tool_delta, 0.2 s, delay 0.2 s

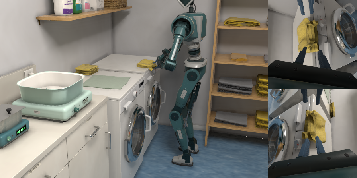R 234 660 2766, -83 48 -28, -47 -87 -11, 22. L 194 669 2616, -55 48 68, 32 88 -36, 39. Base. Camera 703, 0 32 95, 100 0 0

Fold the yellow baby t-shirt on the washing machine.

R500501496 L500500497500500500500 B500500500
